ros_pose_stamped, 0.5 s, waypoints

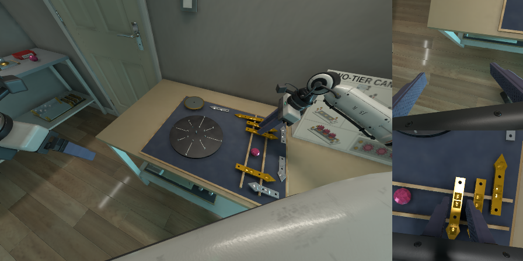R 434 -416 57, 21 25 -95, 77 -64 0, 34. L 437 290 176, 31 4 -95, -36 -92 -16, 128. Base. Head -16 50. Camera 144 -21 509, 61 -18 -77, -28 -96 0
right_pose: {position: {x: 0.4343, y: -0.4156, z: 0.0571}, orientation: {x: -0.893, y: -0.419, z: -0.150, w: 0.070}}
right_gripper: {position: 0.0340}
left_pose: {position: {x: 0.4368, y: 0.2897, z: 0.1761}, orientation: {x: -0.968, y: 0.195, z: -0.151, w: 0.051}}
left_gripper: {position: 0.1280}
base: {forward: 0.0000, left: 0.0000, turn_left: 0.000}
head: {pan: -0.281, tilt: 0.878}

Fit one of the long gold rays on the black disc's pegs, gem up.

right_pose: {position: {x: 0.4342, y: -0.4152, z: 0.0360}, orientation: {x: -0.893, y: -0.419, z: -0.150, w: 0.070}}
left_pose: {position: {x: 0.4368, y: 0.2899, z: 0.1760}, orientation: {x: -0.968, y: 0.195, z: -0.151, w: 0.051}}
